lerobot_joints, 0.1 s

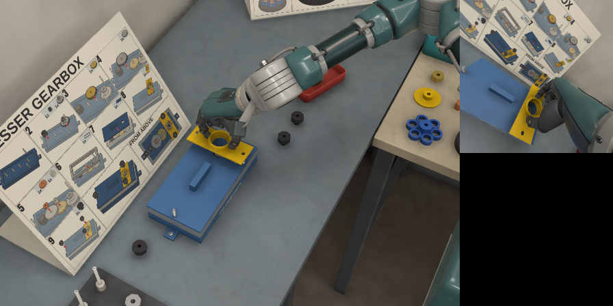R joints 96 54 -109 111 52 -58 71, 568 -166 95, 0 0 -100, 100 2 0, 26, tips 15 18 124, 15 75 125, 7 45 62, -10 43 55, -22 42 51. Torso joints 706. Base. Camera 171 486 1043, 30 -53 -79, -87 -50 0
{"j1.pos": 96.2, "j2.pos": 53.9, "j3.pos": -109.4, "j4.pos": 111.4, "j5.pos": 51.6, "j6.pos": -58.3, "j7.pos": 71.1, "grip.pos": 28, "thumb_x.pos": 15.1, "thumb_y.pos": 18.5, "thumb_z.pos": 124.3, "index_x.pos": 15.1, "index_y.pos": 74.7, "index_z.pos": 125.3, "middle_x.pos": 6.5, "middle_y.pos": 45.2, "middle_z.pos": 62.3, "ring_x.pos": -10.1, "ring_y.pos": 43.4, "ring_z.pos": 55.5, "little_x.pos": -21.9, "little_y.pos": 41.9, "little_z.pos": 50.6, "t1.pos": 706.2, "forward.pos": 0.0, "left.pos": 0.0, "turn_left.pos": 0.0}

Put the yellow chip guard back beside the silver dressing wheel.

{"j1.pos": 95.9, "j2.pos": 53.9, "j3.pos": -109.5, "j4.pos": 111.2, "j5.pos": 51.6, "j6.pos": -57.7, "j7.pos": 70.7, "grip.pos": 12, "thumb_x.pos": 16.2, "thumb_y.pos": 35.9, "thumb_z.pos": 121.1, "index_x.pos": 17.0, "index_y.pos": 57.7, "index_z.pos": 122.1, "middle_x.pos": 6.6, "middle_y.pos": 45.2, "middle_z.pos": 62.2, "ring_x.pos": -10.3, "ring_y.pos": 43.7, "ring_z.pos": 55.3, "little_x.pos": -21.5, "little_y.pos": 41.9, "little_z.pos": 50.6, "t1.pos": 706.2, "forward.pos": 0.0, "left.pos": 0.0, "turn_left.pos": 0.0}
